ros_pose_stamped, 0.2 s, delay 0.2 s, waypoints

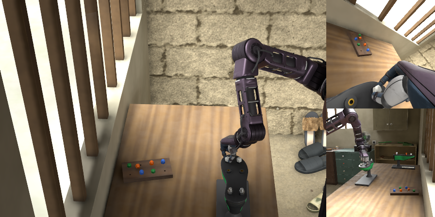R 448 -191 166, 1 0 -100, 3 -100 0, 4, tips 13 28 104, 13 52 105, 5 38 53, -8 35 47, -18 35 43. Base. Camera 1427 904 1451, -44 -68 -59, -83 56 -3
pose: {position: {x: 0.4482, y: -0.1911, z: 0.1663}, orientation: {x: 1.000, y: 0.017, z: 0.004, w: 0.002}}
gripper: {position: 0.0045}
thumb: {thumb_x: 0.0133, thumb_y: 0.0277, thumb_z: 0.1040}
index: {index_x: 0.0129, index_y: 0.0515, index_z: 0.1053}
middle: {middle_x: 0.0054, middle_y: 0.0381, middle_z: 0.0526}
ring: {ring_x: -0.0081, ring_y: 0.0355, ring_z: 0.0471}
little: {little_x: -0.0182, little_y: 0.0352, little_z: 0.0426}
base: {forward: 0.0000, left: 0.0000, turn_left: 0.000}

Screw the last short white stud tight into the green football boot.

pose: {position: {x: 0.4483, y: -0.1906, z: 0.1662}, orientation: {x: 0.960, y: 0.280, z: 0.003, w: 0.000}}
gripper: {position: 0.0117}
thumb: {thumb_x: 0.0133, thumb_y: 0.0237, thumb_z: 0.1040}
index: {index_x: 0.0128, index_y: 0.0566, index_z: 0.1054}
middle: {middle_x: 0.0054, middle_y: 0.0376, middle_z: 0.0533}
ring: {ring_x: -0.0081, ring_y: 0.0343, ring_z: 0.0477}
little: {little_x: -0.0176, little_y: 0.0339, little_z: 0.0440}
base: {forward: 0.0001, left: 0.0000, turn_left: 0.000}
